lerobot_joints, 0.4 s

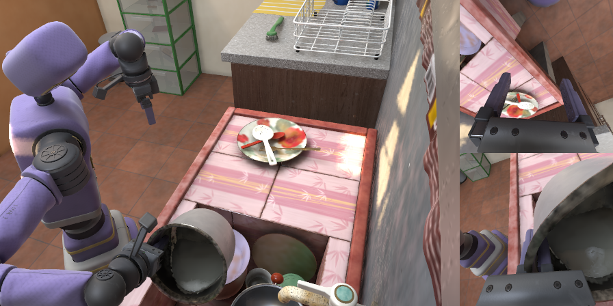R joints 98 137 -99 113 151 -68 99, 201 -342 114, 61 65 -46, 67 -73 -13, 3. L joints 115 11 -68 103 113 -109 99, 276 -25 219, 0 0 -100, 0 100 0, 68. Torso joints 256. Camera 207 -798 721, 26 70 -67, 91 -41 -8
{"right_j1.pos": 97.6, "right_j2.pos": 136.7, "right_j3.pos": -98.9, "right_j4.pos": 113.4, "right_j5.pos": 150.6, "right_j6.pos": -67.9, "right_j7.pos": 99.4, "right_grip.pos": 5, "left_j1.pos": 115.5, "left_j2.pos": 11.0, "left_j3.pos": -68.2, "left_j4.pos": 103.0, "left_j5.pos": 113.2, "left_j6.pos": -109.3, "left_j7.pos": 99.4, "left_grip.pos": 100, "t1.pos": 256.2}

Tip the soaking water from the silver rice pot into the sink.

{"right_j1.pos": 101.9, "right_j2.pos": 137.1, "right_j3.pos": -103.4, "right_j4.pos": 108.8, "right_j5.pos": 155.0, "right_j6.pos": -72.0, "right_j7.pos": 94.6, "right_grip.pos": 0, "left_j1.pos": 115.5, "left_j2.pos": 11.0, "left_j3.pos": -68.2, "left_j4.pos": 103.1, "left_j5.pos": 113.2, "left_j6.pos": -109.3, "left_j7.pos": 99.3, "left_grip.pos": 100, "t1.pos": 256.3}
